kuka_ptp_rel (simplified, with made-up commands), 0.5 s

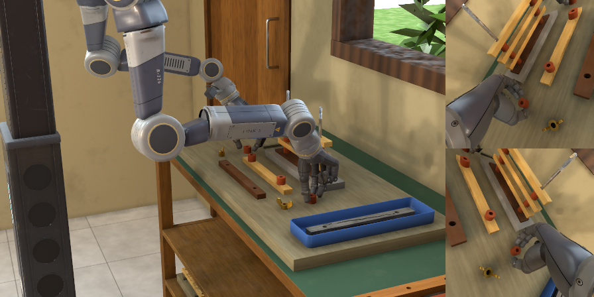R joints 52 12 -51 78 33 -58 -44, 483 -199 53, -2 -2 -100, 84 54 -3, 30, tips 15 24 124, 24 69 125, 6 69 125, -10 41 66, -22 39 59. L joints 64 34 -90 75 50 -45 -27, 494 192 52, -2 2 -100, -80 60 3, 30, tips 15 -24 124, 23 -69 125, 6 -69 125, -10 -40 66, -21 -39 60. Torso joints 743. Base. Camera -256 -1491 675, 35 88 -32, 93 -38 -2

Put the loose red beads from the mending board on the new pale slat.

R: PTP_REL {A1 -0.21, A2 0.08, A3 0.00, A4 -1.13, A5 0.59, A6 0.94, A7 -0.88}
R: GRIP(22.8)
R: SET_thumb({thumb_x 0.1, thumb_y 4.7, thumb_z 0.0})
R: SET_index({index_x 0.0, index_y -4.4, index_z 0.0})
R: SET_middle({middle_x 0.0, middle_y -4.4, middle_z 0.0})
L: PTP_REL {A1 -0.31, A2 -0.28, A3 0.03, A4 -1.06, A5 0.31, A6 0.80, A7 -0.72}
L: GRIP(23.9)
L: SET_thumb({thumb_x -0.1, thumb_y -3.8, thumb_z -0.1})
L: SET_index({index_x 0.2, index_y 2.7, index_z 0.0})
L: SET_middle({middle_x 0.0, middle_y 4.1, middle_z 0.0})
